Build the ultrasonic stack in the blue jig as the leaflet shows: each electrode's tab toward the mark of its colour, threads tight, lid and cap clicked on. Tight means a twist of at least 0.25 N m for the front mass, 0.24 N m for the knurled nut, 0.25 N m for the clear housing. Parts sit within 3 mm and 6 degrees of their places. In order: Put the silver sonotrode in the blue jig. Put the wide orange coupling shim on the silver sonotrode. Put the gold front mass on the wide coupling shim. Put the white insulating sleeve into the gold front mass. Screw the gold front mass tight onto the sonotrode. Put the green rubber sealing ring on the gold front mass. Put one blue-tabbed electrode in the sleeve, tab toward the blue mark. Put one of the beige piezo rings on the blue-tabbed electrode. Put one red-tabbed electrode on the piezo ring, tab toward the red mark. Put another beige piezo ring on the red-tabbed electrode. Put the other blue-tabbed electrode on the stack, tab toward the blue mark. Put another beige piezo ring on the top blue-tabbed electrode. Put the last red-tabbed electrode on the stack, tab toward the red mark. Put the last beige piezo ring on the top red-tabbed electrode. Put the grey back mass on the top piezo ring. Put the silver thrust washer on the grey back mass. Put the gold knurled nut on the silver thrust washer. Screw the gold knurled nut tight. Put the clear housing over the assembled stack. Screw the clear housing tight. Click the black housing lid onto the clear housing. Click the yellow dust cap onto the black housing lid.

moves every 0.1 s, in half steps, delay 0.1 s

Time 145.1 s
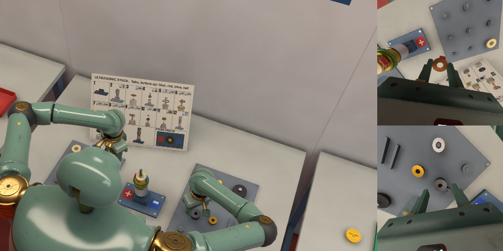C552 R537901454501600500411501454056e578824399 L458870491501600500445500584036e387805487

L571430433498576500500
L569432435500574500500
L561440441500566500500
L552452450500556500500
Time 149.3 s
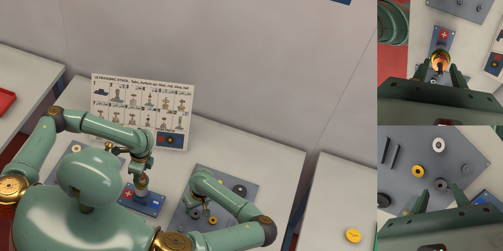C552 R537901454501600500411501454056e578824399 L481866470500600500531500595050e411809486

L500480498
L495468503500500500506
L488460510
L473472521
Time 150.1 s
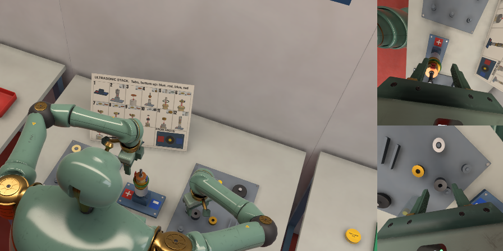C552 R537901454501600500411501454056e578824399 L471863478500600500531500595056e401806487

L415550566
L415550566e417544485
L415552566
L415552566
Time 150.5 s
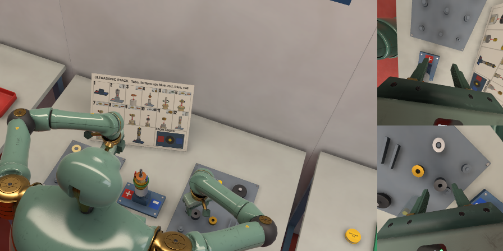C552 R537901454501600500411501454056e578824399 L453873492501600499531500595056e383814485

L415550566
L415550566
L415550566
L415550566
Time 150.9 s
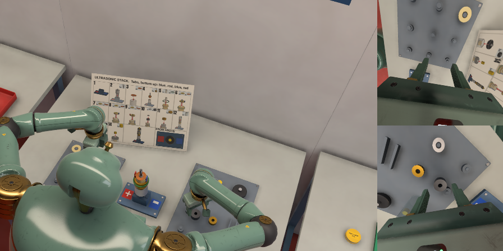C552 R537900454501600500411501454056e578824399 L435884506501600499531500595056e370820480

L415548566500500500500
L417546562
L427544556
L441534545
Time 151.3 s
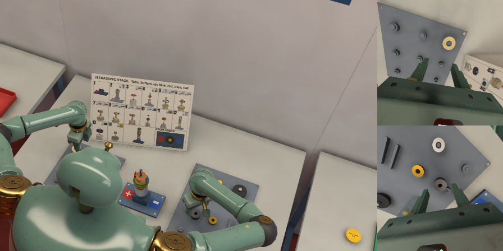C552 R537901454501600500411501454056e578824399 L418894519501600499531501595056e363824476

L461522531
L480510516
L493504505
hold
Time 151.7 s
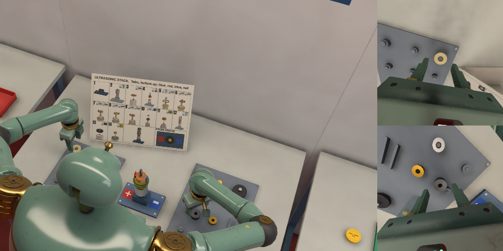C552 R537901454501600500411501454056e578824399 L411898525501600499531500595056e361826475

hold
hold
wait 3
L502510500
L504522501
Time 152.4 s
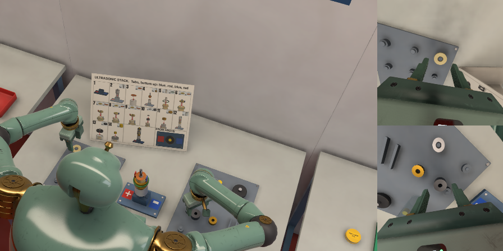C552 R537901454501600500411501454056e578824399 L411898525501600500531500595056e361826475

L502534498
L500540498
L500534498
L500524498
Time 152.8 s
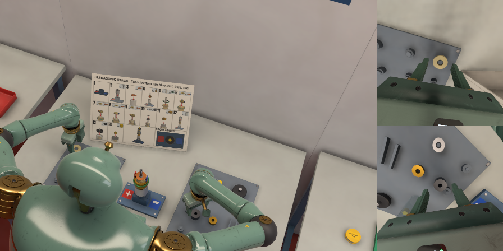C552 R537901454501600500411501454056e578824399 L411906525501600499531500595056e364829475

L500510500
hold
hold
L500498500500500500476
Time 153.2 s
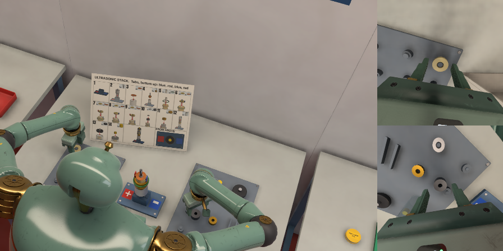C552 R537901454501600500411501454056e578824399 L411908525501600500531500595056e365831474

hold
hold
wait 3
R500510502 L500488500
R500522502 L500474498
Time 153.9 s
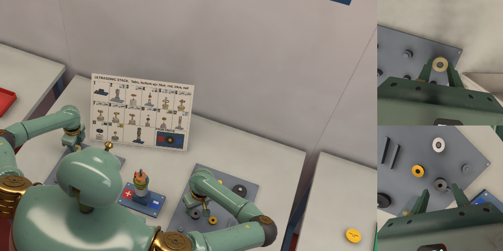C552 R537901454501600500411501454056e578824399 L411908525501600500531500595036e365831475

R500536502 L503452497
R500542500 L512436490
R500536500 L534432475
R500524500 L554436458
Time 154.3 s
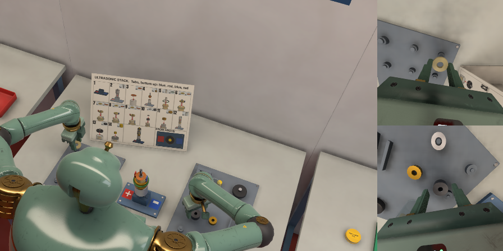C552 R537908454501600500411501454056e577827400 L413898524501600500531499595036e362827475

R500510500 L568442447
R500502498500500500475 L576444440500502500500
L578444439e528474520
L578442439
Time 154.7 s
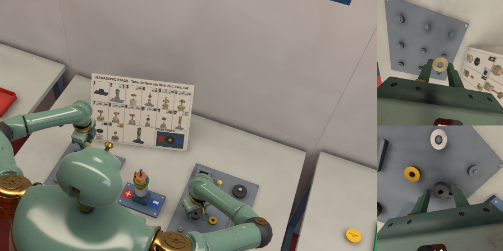C552 R537911454501600499411501454038e576829400 L427886513501600501531499595036e364823477

L578442439498502500500
L578444439
R498500500500500500494 L578444439
L578444439500502500500
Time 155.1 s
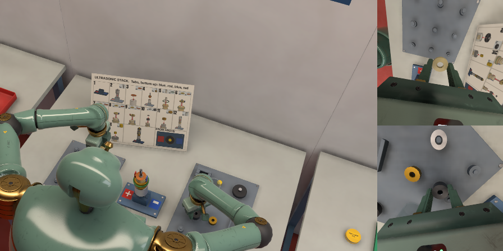C552 R537911454501600500411501454037e576829400 L443874500501600500532500595036e372817482

L578444439
L576444439
L576444439500502500500
L576444439
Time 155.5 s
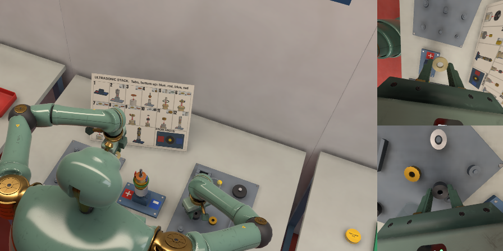C552 R537911454501600499411501454037e576829400 L459863488500600500533500594036e385809486

L576444440498502500500
L574444442
L566452449
L554464456500502498500
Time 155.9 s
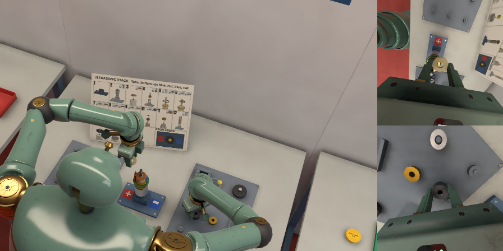C552 R537911454501600500411501454037e576829400 L475852475500600500534500594036e402800487

L537490469
L523512480
L510526490
L503526497
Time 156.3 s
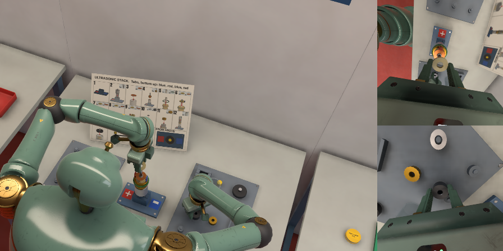C552 R537911454501600500411501454037e576829400 L482851470500600500535500594036e411797486

L498516498
L498504500
hold
hold
hold
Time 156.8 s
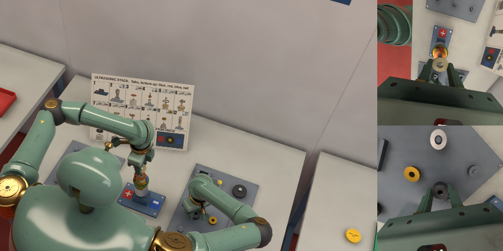C552 R537911454501600500411501454037e576829400 L482854470501600500535500594036e412799486

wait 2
L498500498
L498502498
L498510498
L500518500
L500530500
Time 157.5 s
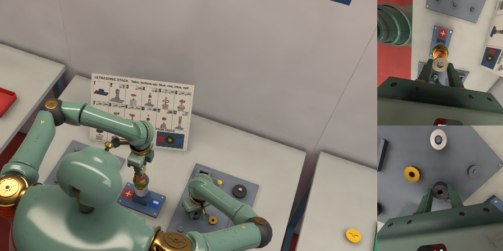C552 R537911454501600500411501454037e576829400 L482855470501600500535500594036e412800486

L500538498e502536498
L498538498
L498530498500500500500
L500520500
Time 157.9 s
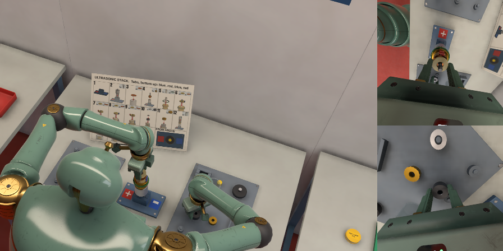C552 R537911454501600500411501454037e576829400 L482863470500600500535500594036e412806486

L500512500
L500506500
hold
hold
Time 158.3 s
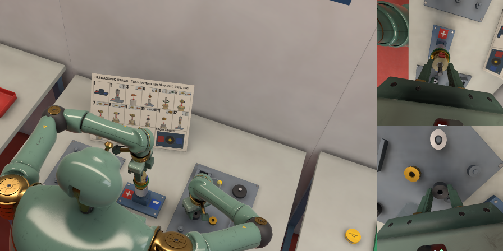C552 R537911454501600500411501454037e576829400 L482865470500600500535500594036e412808485

hold
hold
L498500498500500500514
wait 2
L500498500
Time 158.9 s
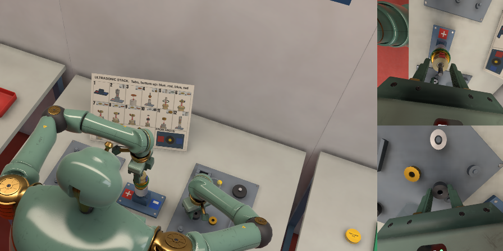C552 R537911454501600500411501454037e576829400 L482865470500600500535500594050e412808485

R502494498 L500492500
R505484497 L500482500
R503462497 L496466501
R500438498 L487452503
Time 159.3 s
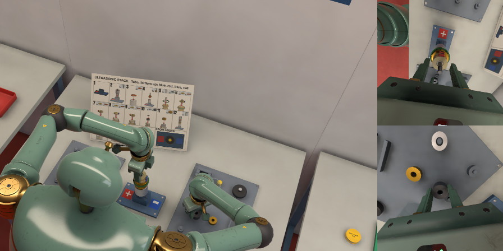C552 R537909454501600500411501454037e576828400 L482863470500600500535500594050e412807486

R487416503 L469454510
R470404508 L445472517
R452404514 L419490526
R435412519 L401500534
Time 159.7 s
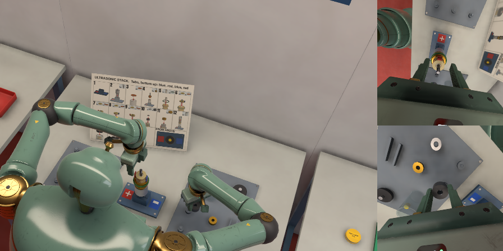C552 R534891455501600500411501454037e579821400 L474856472501600500535500594050e405801487

R422422522 L392506536e390514497
R417426525 L390508538500500502500e388516488
R415426525500500500500 L390508536e388514480
R415426523 L390506536
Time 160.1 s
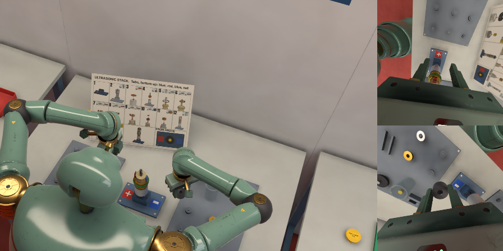C552 R518875460501600500411501454037e574813412 L452857480501600500535500594050e383803486

R418428521 L390508536
R417426523 L390508538
R417428523 L394506535
R420428522502500500500 L405506531
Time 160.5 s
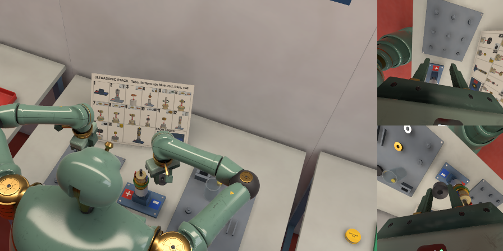C552 R500860465501600500411501454037e563803426 L429858487501600500535500594050e360805479

R426434521 L428504523
R439446518 L452502514
R454470513 L474500509
R472498508 L489500504
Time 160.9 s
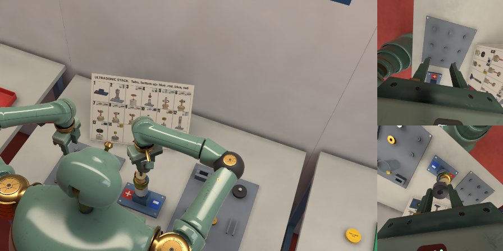C552 R486848469501600501411502454037e551792435 L416859492501600500535500594050e347805471

R485518505e488522510
R494526501
R498520498
hold
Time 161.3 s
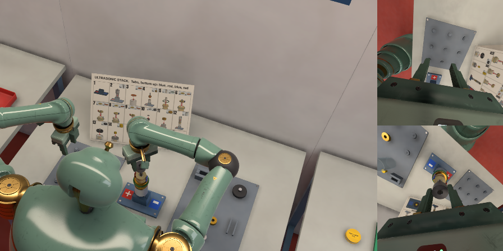C552 R483852470501600501411501454037e547794438 L415859492501600500535500594050e346805470

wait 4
R500498500
hold
hold
hold
R500500500
R502502500
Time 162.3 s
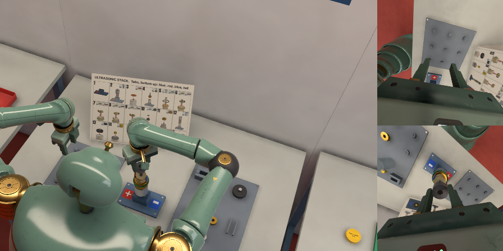C552 R483852470501600501411501454037e547795438 L415859492501600500535500594050e347805470

R502506500
R500510500
R500514500
R500518500
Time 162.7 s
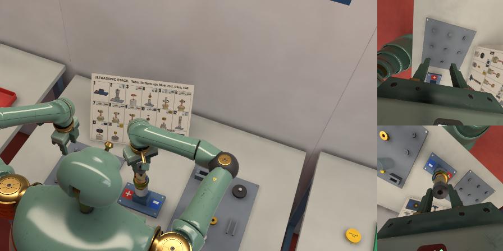C552 R483854470501600501411501454037e547797438 L415859492501600500535500594050e347805470

R500528500
R500536500
R500530498
R500518498
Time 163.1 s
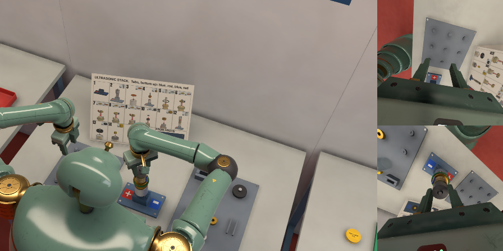C552 R483861470501600501411501454037e547801438 L415859492501600500535500594050e347805470

R500508498
hold
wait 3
R500500500500500500515
R500500500500500500514
